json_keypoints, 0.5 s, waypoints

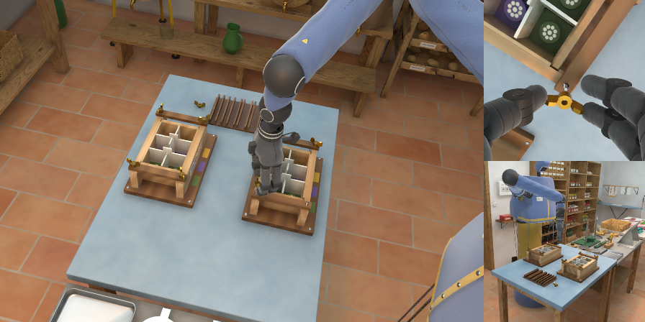R 646 -163 142, 0 0 -100, -70 71 0, 33, tips 0 -29 177, 15 25 178, -15 29 178. Base. Camera 413 602 1108, 24 -62 -75, -89 -45 9
{"arm": {"points": [645.1, -162.3, 261.5, 664.3, -181.6, 141.7, 626.9, -143.5, 141.4], "thumb": [0.0, -28.7, 176.5], "index": [15.2, 25.3, 177.6], "middle": [-15.2, 29.1, 178.1]}, "base": [0.0, 0.0, 0.000]}

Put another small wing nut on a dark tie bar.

{"arm": {"points": [643.4, -162.6, 250.0, 656.0, -174.9, 130.0, 631.0, -149.5, 130.0], "thumb": [0.0, -21.2, 174.4], "index": [15.2, 21.8, 176.6], "middle": [-15.2, 21.3, 176.0]}}
